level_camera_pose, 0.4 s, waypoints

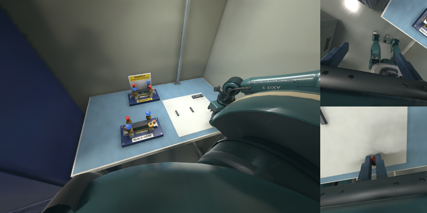R 294 457 360, 0 100 0, 95 0 30, 11. L -332 144 20, 0 100 0, 82 0 57, 110. Base. Head -34 46. Camera 480, 0 71 70, 100 0 0
R573614340500600500595500530011 L417536255500600500582500557110 B500500500 E500500

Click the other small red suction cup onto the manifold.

R560605337500600500595500530000 E501500
